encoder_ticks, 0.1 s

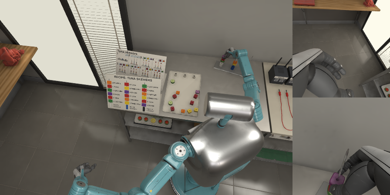R joints 51 45 -9 54 37 -59 42, 625 -581 135, 36 28 -89, 61 -79 0, 14, tips 15 26 124, 15 68 125, 6 44 66. L joints 110 115 -68 70 102 -96 36, 218 684 340, 37 -64 -67, -52 -74 42, 36, tips 15 -21 125, 21 -72 126, 4 -72 125. Torso joints 352. Base. Camera -176 470 1433, 49 -19 -85, -45 -89 -6
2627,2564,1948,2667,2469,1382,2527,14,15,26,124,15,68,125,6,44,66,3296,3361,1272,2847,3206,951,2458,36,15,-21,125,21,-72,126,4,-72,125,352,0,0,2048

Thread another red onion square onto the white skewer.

2623,2562,1949,2666,2468,1386,2528,0,16,30,124,16,64,124,6,44,66,3296,3361,1271,2848,3206,951,2458,36,15,-22,125,21,-73,126,5,-73,125,353,0,0,2048
